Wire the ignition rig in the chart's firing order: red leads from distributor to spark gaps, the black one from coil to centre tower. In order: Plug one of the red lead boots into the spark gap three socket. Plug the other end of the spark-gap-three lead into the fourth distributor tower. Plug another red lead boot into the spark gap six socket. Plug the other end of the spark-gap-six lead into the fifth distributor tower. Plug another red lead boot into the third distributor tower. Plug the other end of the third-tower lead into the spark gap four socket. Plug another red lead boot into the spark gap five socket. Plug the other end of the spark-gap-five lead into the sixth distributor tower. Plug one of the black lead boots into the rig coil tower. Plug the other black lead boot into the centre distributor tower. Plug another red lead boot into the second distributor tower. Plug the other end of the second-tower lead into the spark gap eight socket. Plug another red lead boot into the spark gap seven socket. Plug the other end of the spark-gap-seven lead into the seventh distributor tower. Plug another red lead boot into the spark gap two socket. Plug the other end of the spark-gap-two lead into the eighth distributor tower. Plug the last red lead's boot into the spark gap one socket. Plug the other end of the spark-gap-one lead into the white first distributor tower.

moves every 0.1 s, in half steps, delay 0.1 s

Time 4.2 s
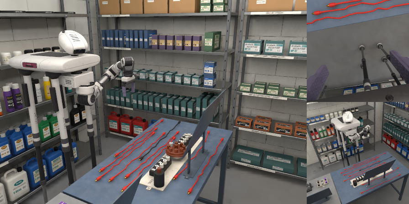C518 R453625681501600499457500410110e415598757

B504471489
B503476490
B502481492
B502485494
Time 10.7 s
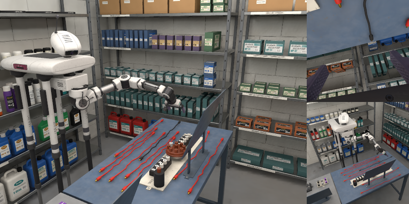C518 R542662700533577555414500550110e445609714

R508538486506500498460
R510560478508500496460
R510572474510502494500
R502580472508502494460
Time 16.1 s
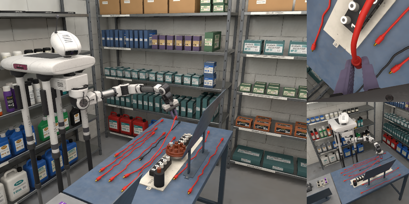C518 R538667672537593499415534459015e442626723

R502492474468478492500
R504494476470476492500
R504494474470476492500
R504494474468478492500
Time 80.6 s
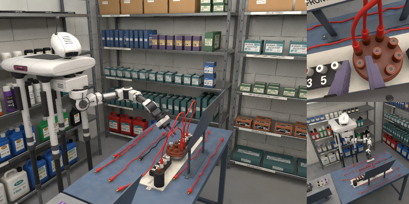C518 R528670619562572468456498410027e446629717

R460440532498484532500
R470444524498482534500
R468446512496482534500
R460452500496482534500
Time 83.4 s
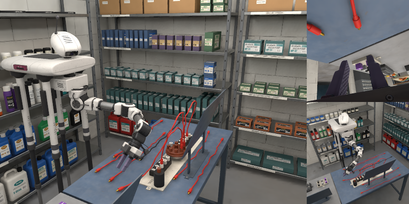C518 R455683526448572454567501426032e456642639

R516578502
R514558508
R508534506500500500500
hold
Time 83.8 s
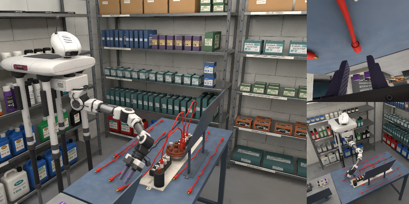C518 R458696527448571452568501427032e455649639

R502500500
hold
R500502500500500500495
R492514494
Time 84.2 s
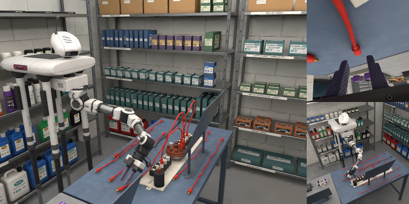C518 R458696527448571452568501427032e454649639

R486526488500498500500
R486530486
R488528488
R490526494
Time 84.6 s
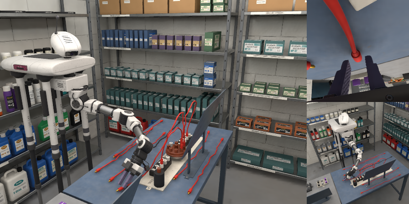C518 R456701525448571452569501427027e454652638

R496522498
R500512500
hold
hold
R500506500500498500473
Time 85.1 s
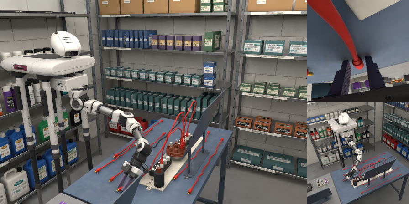C518 R455704524448570452569501427027e453654637

hold
hold
hold
hold
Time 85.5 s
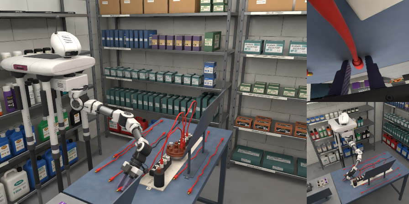C518 R455704524448570451569500428022e453654638

R500506500
hold
hold
R500482500502502498500
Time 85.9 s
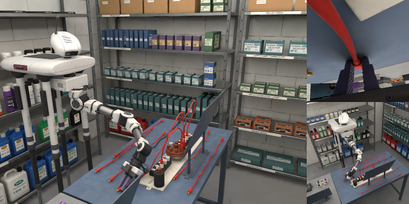C518 R455704524448570451569500428015e453654637

R498456502e508470506
R492426512504504494500e516448514
R488410526506508490500e520436520
R482404538508514486500e518430526
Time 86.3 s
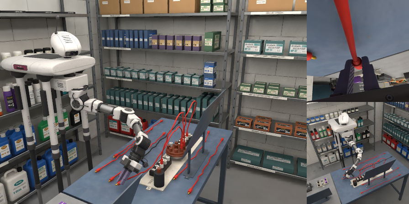C518 R454690527450574455567499426015e456645640

R478406546512518484500e512428526
R476406550512518484500
R476406550512518482500
R476406550512518482500e500418518
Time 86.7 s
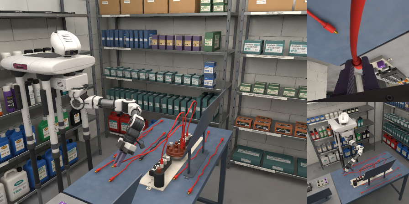C518 R449670537455583467557498418015e458629645

R476404550512518482500
R478404552514518480500
R484406554514520478500
R492418554514520474500
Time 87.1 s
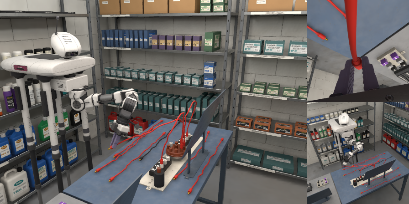C518 R444652546464591479547498412015e457616648

R502430552512522472500e484428514
R510446550510522470500e484434518
R518462548510520470500
R526476546510520468500
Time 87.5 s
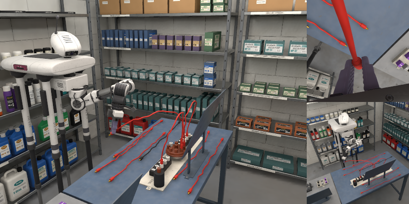C518 R445639558482598491532497405015e454601651

R532484542508520468500
R536494540506520468500
R540502538506520468500e504498526
R546508534504520468500e506504528
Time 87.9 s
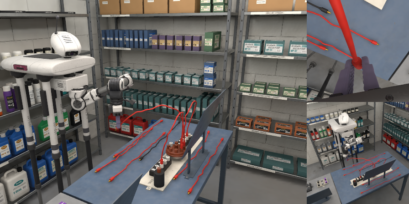C518 R452636567505600498517497402015e452594656

R548514530504520468500e504500532
R552520528502520468500e502498538
R556528526500522470500e506506540
R560536522498524470500e516532540
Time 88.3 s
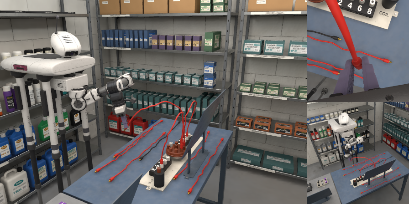C518 R464640574530595497499497400015e453595666

R562542516498524470500e518542540
R564548512496526472500e514540544
R568552510494526474500e510536548
R570558508492526474500e510540550
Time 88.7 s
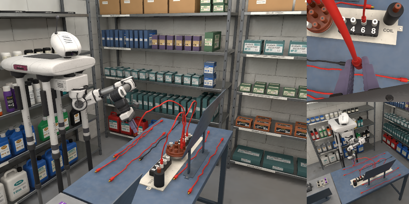C518 R476649577546588489482497402015e455602672

R572564506492526474500e508540548
R576566503492528474500e506544546
R578566499492526474500e506550540
R582566489494522480500e508554520
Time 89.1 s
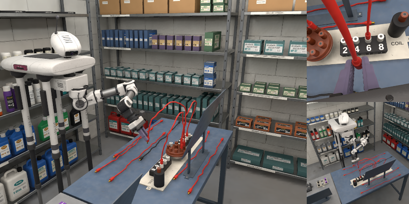C518 R494664578560575473460499408015e457614685

R584562479496516486500e508546502
R578552471496508492500e508538482
R566542468498504496500
R546536474
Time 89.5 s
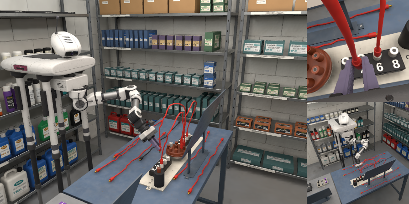C518 R510676573563570467453500412015e459623681

R528532484
R514518492
hold
hold
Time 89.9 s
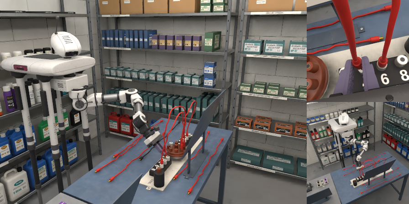C518 R514680571563570467453500412015e460626679

hold
R500502500
hold
hold
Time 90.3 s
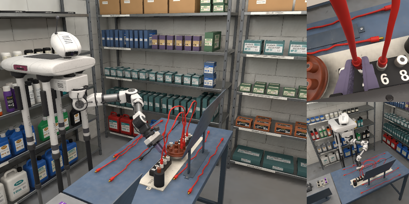C518 R514680571563570467453500412015e460626679

R496506498498500498500
R494512498496500496500
R496516498496500496500
R498514498
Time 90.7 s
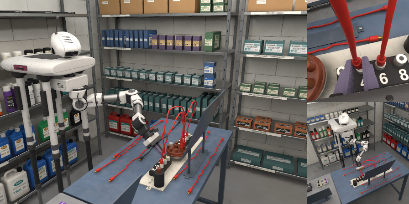C518 R513682571564569466453500412015e460628679

R498510500
R496506502e500496500
R500506502
R502508500
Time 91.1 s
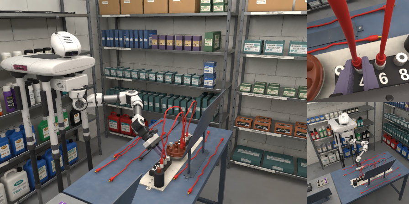C518 R513684570565568465453499412015e460629679

R502510500
R498512500
hold
hold
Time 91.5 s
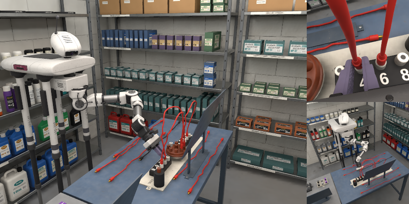C518 R514684570565567465453499412015e460629679

R498518500500500500500
R496528500500500498500
R498526500502500504500
R500528500506500512500
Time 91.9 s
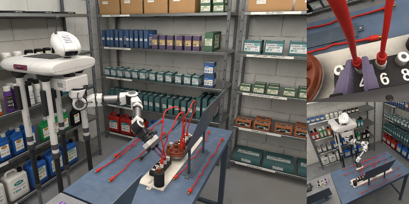C518 R513685571567565464453500412015e460631679

R500528498508500514500
R500526498508500514500
R500520498508500514500
R500518500506500512500e500490488
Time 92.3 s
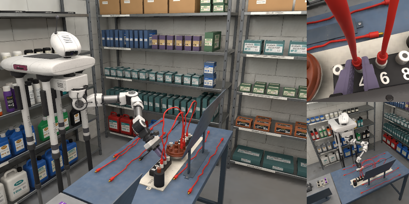C518 R514687570562571467453500412015e460630678

R500512500e500490494
R498506500502500504500
R498502500500500500500
R496498500498500496500
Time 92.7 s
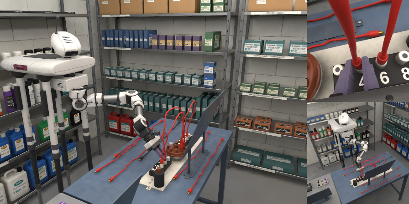C518 R514687570561572468453500412015e460628677

hold
hold
R498500500
R498502500500500502512
R498504500
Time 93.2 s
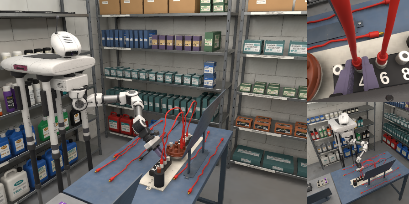C518 R514687570562571467453500412015e460629677

hold
hold
R498496502
R486480508
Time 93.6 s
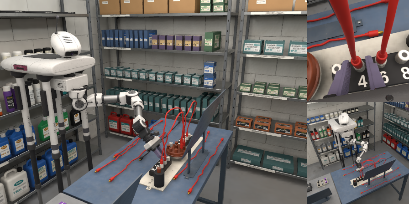C518 R514687570562572467453500412027e460629677

R470464518
R446456532e492464542
R434458546502504500505e488458554
R450468568510512506500
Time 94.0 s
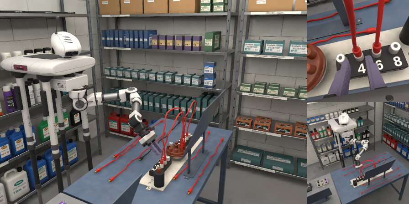C518 R505680575562571467453500412027e459625682

R477478586516518514500
R505486592520524516500
R521492590522528518500e472468566
R527492588522528518500e474472554
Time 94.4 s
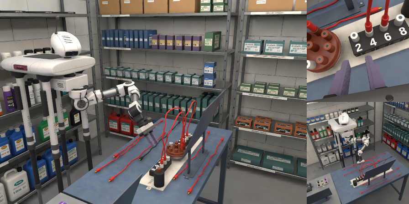C518 R501675593550580468440505420027e454617698

R527490588522526518500e476482548
R527490588522526518500e480492538
R529492588522528516500e484496530
R527492588522528516500e488498522
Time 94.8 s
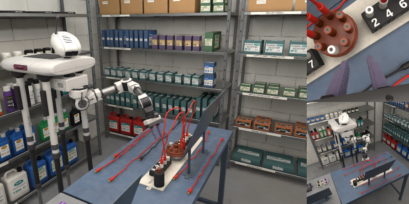C518 R508673614531591474423508437032e448613710

R527492590524528516500e490498518
R525492592524528516500e492496512
R523492594524526514500e494494508
R521496598524526512500e494492508
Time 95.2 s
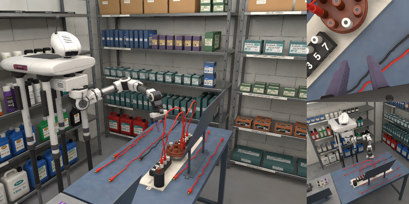C518 R513671634515598485411507455032e446612713

R519498600526528510500e492488508
R517500604526528508500e492486508
R515502606526526508500
R511502608528526506500
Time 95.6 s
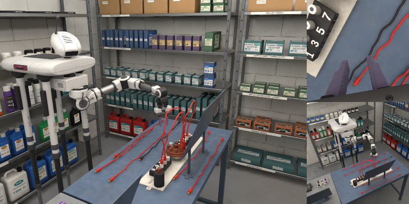C518 R516671657507600501403507475032e444610716

R509506610528528504500e484490520
R507508610528528502500e480484522
R503510612528526502500e476484526
R501512612528526500500e472488532
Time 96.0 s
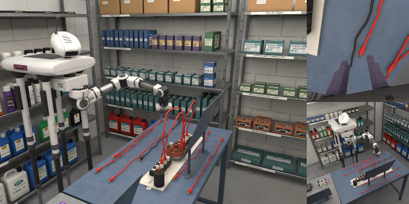C518 R517672678506598518400507494032e441608719

R499514614528526496500e466488538
R495516614526528496500e460488542
R493516614526528496500e458488542
R495518614528526494500e456490540
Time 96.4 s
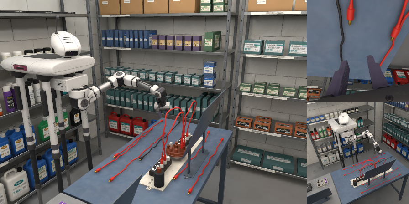C518 R516676705514592537402507519032e431605729

R495516614528526494500
R495516612526528494500e452514548
R495516612526528494500e450520550
R495518612526526494500e450512542
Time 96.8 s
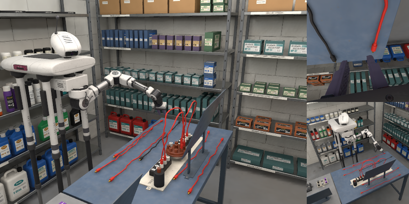C518 R515679727525583549407506537032e424606736

R495520608526526496500e454502532
R491540584522522496500
R486558556518516496500
R484564520510510498500
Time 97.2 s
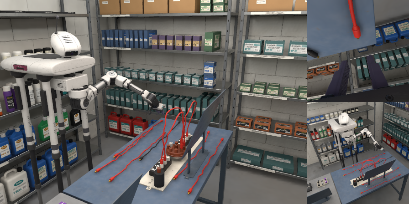C518 R513688748538572558416500554032e413610744

R486552496
R492532490
hold
hold
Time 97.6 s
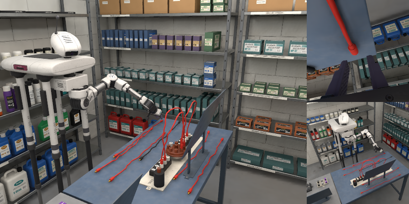C518 R511695747539571559417499556032e413614745

hold
R514512508500498498495
R524524516502496498500
R520534514
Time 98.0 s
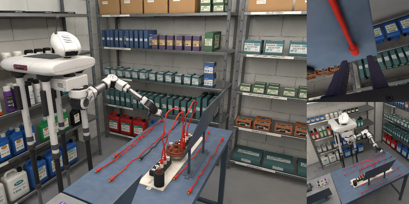C518 R513697748539570559416500555032e414615745

R510534508
R502528502
R498522500
R500514500
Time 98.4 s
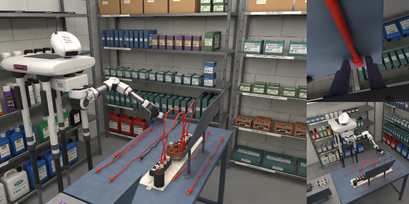C518 R515703750538570560416499554027e417620744

hold
hold
R500508500500500502473
hold
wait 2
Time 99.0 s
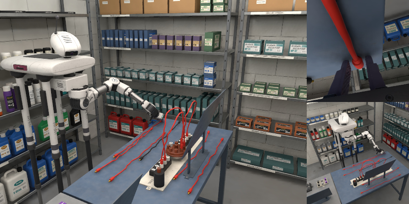C518 R515704750539569561416499554027e417621744

hold
hold
hold
hold
R496482504
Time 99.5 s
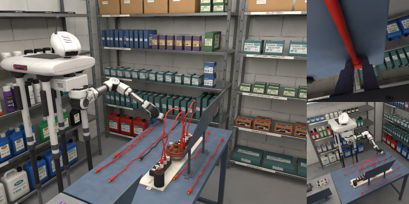C518 R515704749539569560416500555015e417621744

R496456502498498502500e494466498
R506424490496496500500e496448492
R512412474490490502500
R524426448482482504500
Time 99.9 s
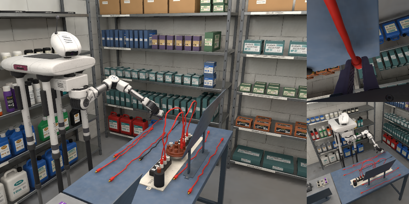C518 R515695749538570560415500553015e416615744

R534448430476476504500
R541462420474474504500
R541468420472474506500
R539472420472474506500
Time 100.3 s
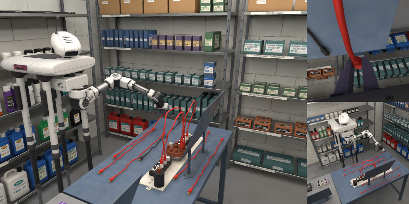C518 R522682736527581553408505539015e424612737

R539472418472474504500e554506448
R539472418474472504500e556504440
R539470418474472504500e554508438
R537474420472474502500e548512442
